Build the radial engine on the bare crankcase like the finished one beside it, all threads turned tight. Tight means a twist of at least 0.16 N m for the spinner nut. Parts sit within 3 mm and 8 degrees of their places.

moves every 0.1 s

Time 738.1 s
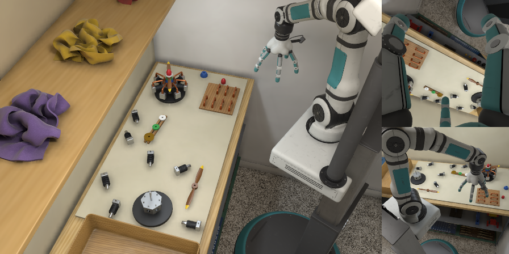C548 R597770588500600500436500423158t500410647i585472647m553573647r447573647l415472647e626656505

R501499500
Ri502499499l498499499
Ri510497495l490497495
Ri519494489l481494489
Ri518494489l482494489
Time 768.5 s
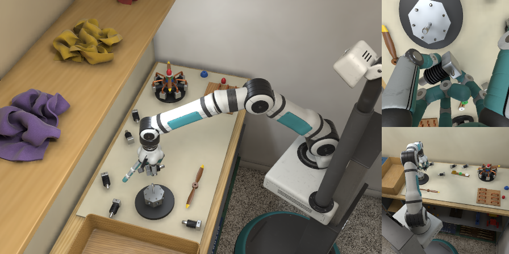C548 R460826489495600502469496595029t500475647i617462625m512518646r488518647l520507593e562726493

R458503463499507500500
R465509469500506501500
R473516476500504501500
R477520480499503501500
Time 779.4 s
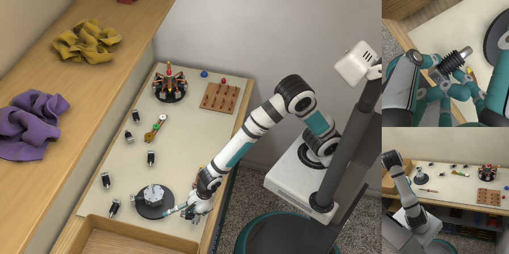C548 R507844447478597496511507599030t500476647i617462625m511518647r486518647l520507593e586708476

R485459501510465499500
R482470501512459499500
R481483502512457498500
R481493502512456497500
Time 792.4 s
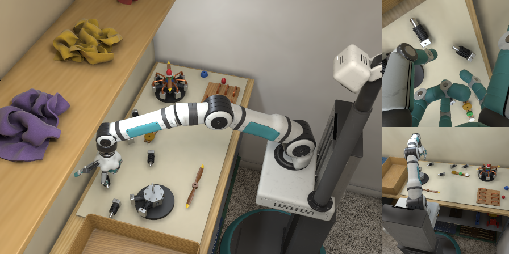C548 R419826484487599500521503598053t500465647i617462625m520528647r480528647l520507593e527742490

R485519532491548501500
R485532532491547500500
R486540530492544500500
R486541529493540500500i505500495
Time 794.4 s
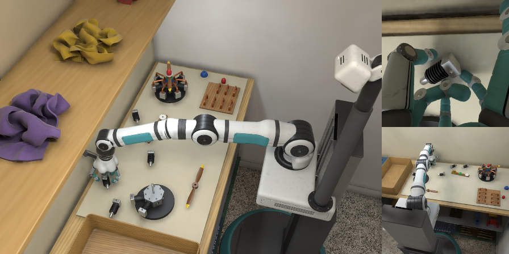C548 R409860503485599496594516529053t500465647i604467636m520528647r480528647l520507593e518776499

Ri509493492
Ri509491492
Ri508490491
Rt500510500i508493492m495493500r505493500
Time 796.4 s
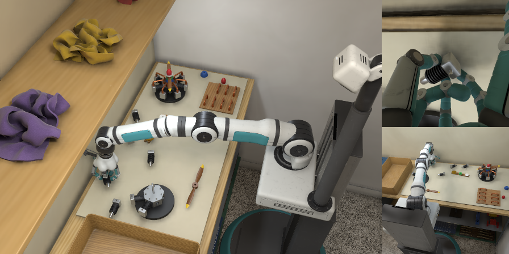C548 R411857503486599494593515533033t500477647i611468631m514521647r486521647l520507593e519770500

R524478494500488500500t500510495i505495494m502495497r499494498
R530487491500486500500t500507497i500498499m498492497r501495499
R536494489499484500500
R540497489499483500500
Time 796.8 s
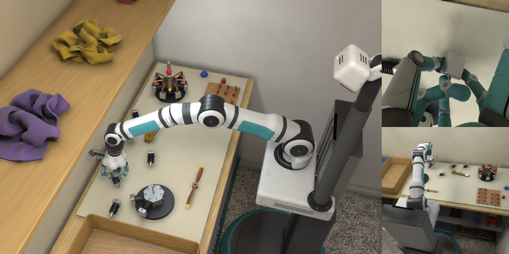C548 R423851499488599491585515551030t500482645i613464629m519521647r485516645l520507593e525748499

R545497488499480501500
R550498486498478501500
R543498488498482501500
R528499492499488501500
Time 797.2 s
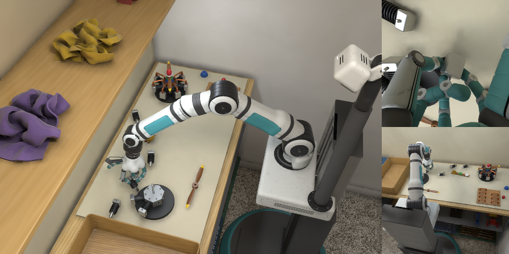C548 R442851493489598486566518573029t500481645i612464629m518521647r485515645l520507593e534732498

R514500496500494500500
hold
R502499501
hold
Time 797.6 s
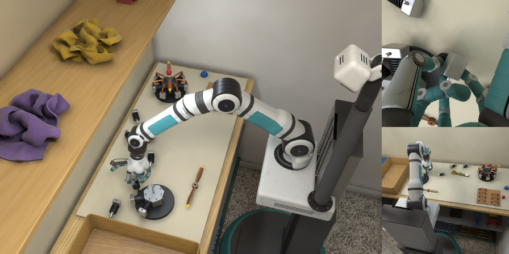C548 R445851492489598485562518576029t500482645i612464629m519521647r485515645l520507593e535730498

hold
hold
hold
hold
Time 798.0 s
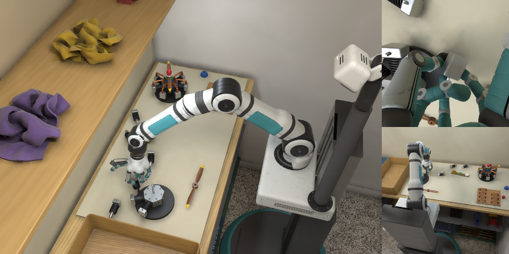C548 R445851492490598485562518576029t500482645i612464629m519521647r485515645l520507593e535730498

hold
hold
hold
hold
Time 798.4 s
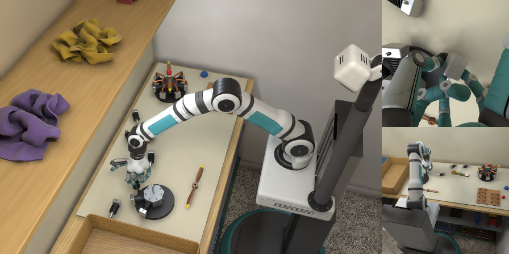C548 R445851492490598485563518576029t500482645i612464629m519521647r485515645l520507593e535730498

R498500501
R494501502501500499500
R491502503
R490502503502500499500t500494503i500501501m493496499r501503501
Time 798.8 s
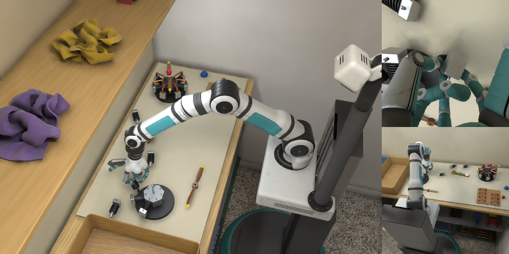C548 R443852493491599486563517576029t500482645i612464629m518521647r485515645l520507593e533733498

R490503504t500491504m489495498
R489504504502500499500t500488504m488496498
R488504504502500499500t500494502m490495497
R489506504502500499500t500502499i499499500m501499500
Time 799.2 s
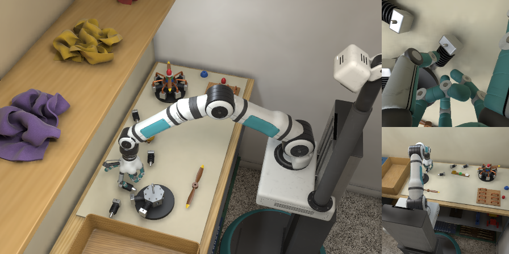C548 R438853494492599489563514577030t500471649i613465629m508517646r487518646l520507593e530738497

R490507504502500499500t500506498m506501501
R495504503502500500500t500506498
R499500501m504502501
Rt500502499r501500500
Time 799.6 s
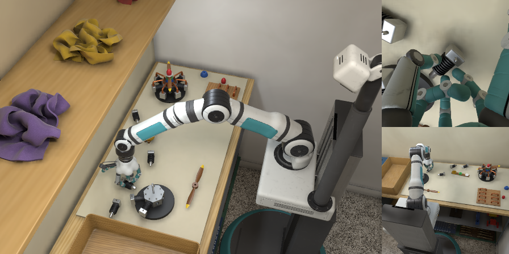C548 R434856495493599491563511577029t500477647i612464630m512517646r486518646l520507593e527742497

Rt500491499m505506499r495507500
Rm505506500
Rt500492500m505507500r495507500
Rm504505501
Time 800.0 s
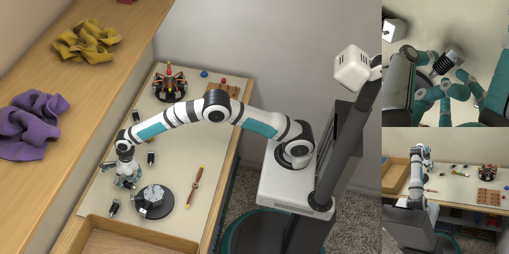C548 R434856495493599491563511577044t500468646i612464629m516523646r482524646l520507593e527742497

hold
hold
Rm501501500
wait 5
R501499500
hold
hold
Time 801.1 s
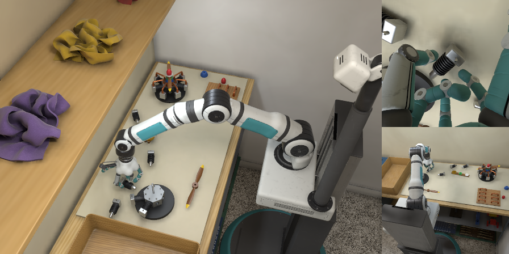C548 R434856495493599491563511577048t500468646i612464629m519526647r481526646l520507593e527742497

R499501501500497498500
R498504502501494496500
R497505502501493495500
R497504501501493495500
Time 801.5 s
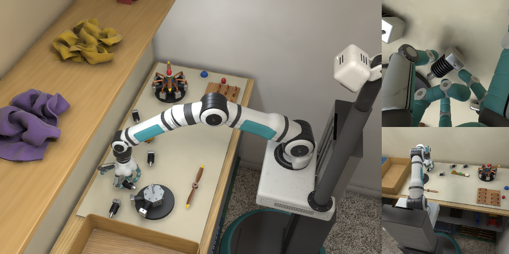C548 R434857496498600492559508580049t500468646i612464629m519526647r481526646l520507593e525748497

R497503502501493496500
R497503502501493496500
R497504502501493495500
R498504501501493496500
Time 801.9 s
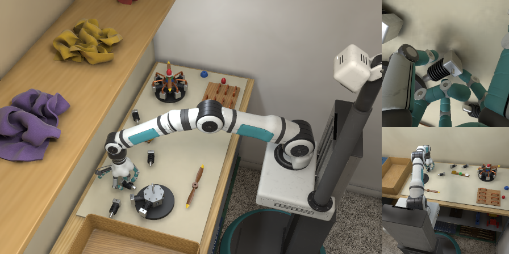C548 R432860496507600494549502587049t500468646i612464629m519526647r481526646l520507593e522757497

R500502501501496498500
hold
hold
R501499500500500500500t500510500m495493500r505494500
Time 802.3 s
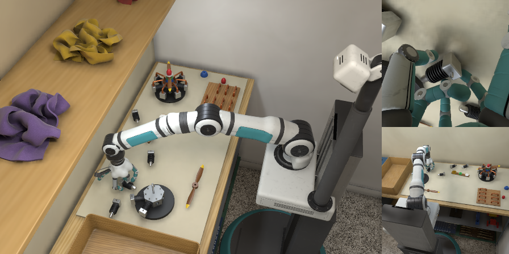C548 R431860496509600495546500589049t500468646i612464629m519526647r481526646l520507593e521759497

hold
Rm495493500r505493500
Rm496495500
Rt500504500m495493499r503494500
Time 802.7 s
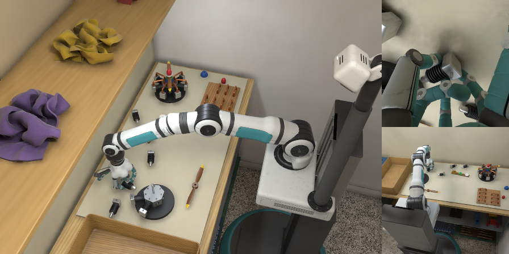C548 R431861496509599495546500589034t500476647i612464629m515521647r485521647l520507593e521760496

Rt500506499m494491498r505492499
Rt500508498m494490496r505491498
Rt500510496m494489494r506490496
Rt500512494m497492496r504490495
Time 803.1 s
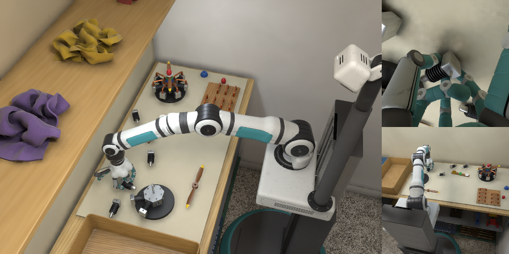C548 R431860496509599495546500589030t500475648i612464629m512518648r487519648l520507593e521760497

Rt500513492m499494496r502493496
hold
hold
R502493501
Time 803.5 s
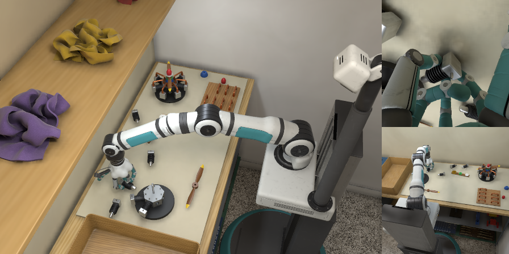C548 R431861496509599495546500589031t500477646i612464629m513520647r487520648l520507593e521760496

R503487501500501500500
R509479498500504500500
R516476495500507500500
R525479492500512500500
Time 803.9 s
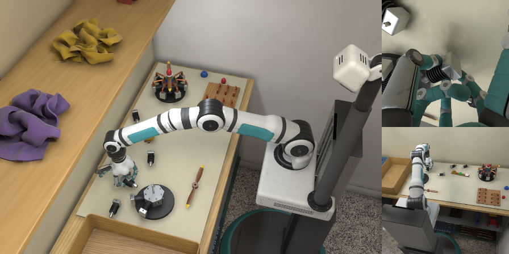C548 R435854495509599495551500586031t500477646i612464629m513520647r487520648l520507593e524751496

R530488491500515500500
R526495493500512500500
R517498496500508499500
R508499498
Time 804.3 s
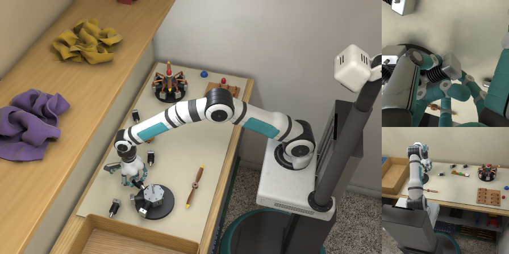C548 R445851492508599494565499576031t500477646i612464629m513520647r487520648l520507593e529739495

hold
hold
R502498501
hold
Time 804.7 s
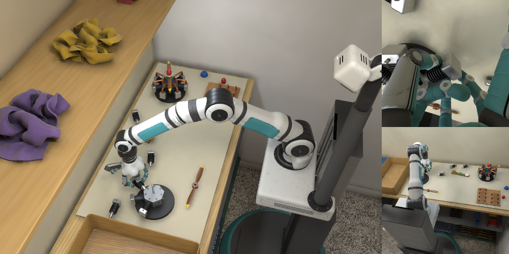C548 R445851492509599494566499575031t500477646i612464629m513520647r487520648l520507593e529738495

hold
R502499499500500498500
R503499498500500496500
R505499497
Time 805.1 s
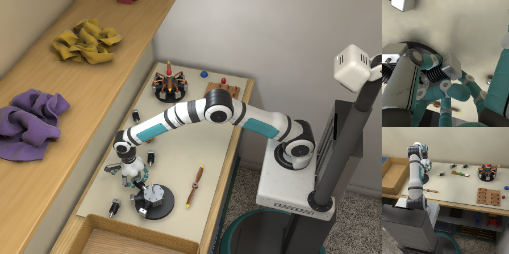C548 R446851491512599494566497575031t500477646i612464629m513520647r487520648l520507593e529740494

R506499496
R507499495
R508498495
R508498495
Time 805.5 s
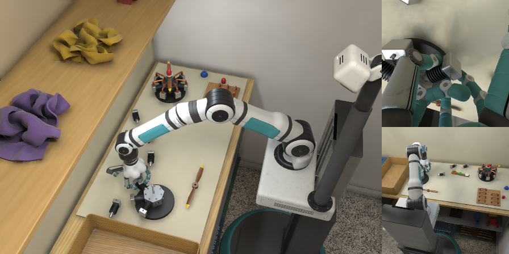C548 R449851489512599494566497575031t500477646i612464629m513520647r487520648l520507593e530738493

R508498495
R507499496
R505498497
R504499498
